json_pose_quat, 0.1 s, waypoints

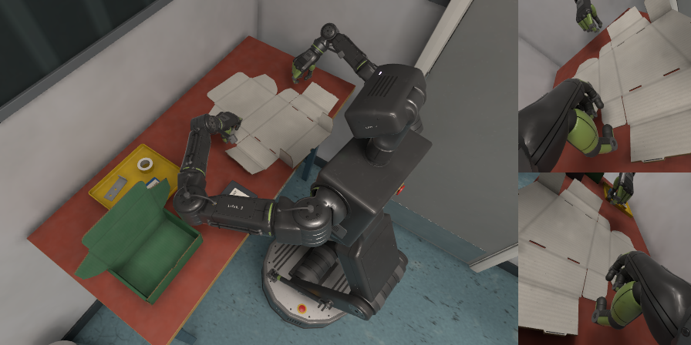R 513 -377 946, 2 15 -99, 21 97 15, 18, tips 17 24 107, 17 70 107, 6 44 75, -10 40 66, -21 39 60. L 521 24 947, 1 -15 -99, -17 97 -15, 17, tips 17 -24 106, 17 -69 108, 6 -44 74, -10 -40 66, -22 -39 59. Base. Camera -55 546 1969, 33 -39 -86, -73 -68 3
{"right": {"position": [0.513, -0.377, 0.946], "rotation": [0.004, 0.106, 0.992, 0.074], "gripper": 0.018, "thumb": [0.017, 0.024, 0.107], "index": [0.017, 0.070, 0.107], "middle": [0.006, 0.044, 0.075], "ring": [-0.010, 0.040, 0.066], "little": [-0.021, 0.039, 0.060]}, "left": {"position": [0.521, 0.024, 0.947], "rotation": [0.001, 0.087, -0.993, 0.075], "gripper": 0.017, "thumb": [0.017, -0.024, 0.106], "index": [0.017, -0.069, 0.108], "middle": [0.006, -0.044, 0.074], "ring": [-0.010, -0.040, 0.066], "little": [-0.022, -0.039, 0.059]}, "base": [0.000, 0.000, 0.000]}

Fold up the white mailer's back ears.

{"right": {"position": [0.528, -0.369, 0.914], "rotation": [0.007, 0.099, 0.992, 0.074], "index": [0.017, 0.070, 0.108], "middle": [0.006, 0.043, 0.074], "ring": [-0.010, 0.040, 0.067]}, "left": {"position": [0.536, 0.016, 0.913], "rotation": [-0.003, 0.081, -0.994, 0.075], "index": [0.017, -0.070, 0.108], "ring": [-0.010, -0.041, 0.066]}}
